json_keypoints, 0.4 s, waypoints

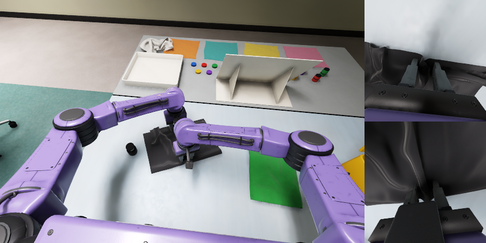R 409 20 14, 0 -1 -100, 38 -93 1, 35. L 557 82 15, 0 0 -100, 38 -92 0, 35. Base. Head 6 54. Camera 121 7 684, 58 6 -81, 10 -100 0
{"right": {"points": [409.2, 20.7, 134.1, 398.9, 45.4, 13.9, 419.8, -5.5, 14.3]}, "left": {"points": [557.5, 82.0, 135.2, 567.8, 56.1, 15.3, 546.9, 107.1, 15.1]}, "base": [0.0, 0.0, 0.000], "head": [0.100, 0.950]}

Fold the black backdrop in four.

{"right": {"points": [409.5, 20.5, 131.0, 400.4, 42.0, 10.8, 418.6, -2.5, 11.1]}, "left": {"points": [557.6, 82.0, 131.0, 566.5, 60.3, 10.9, 548.2, 104.9, 11.2]}, "base": [0.1, 0.0, 0.000]}
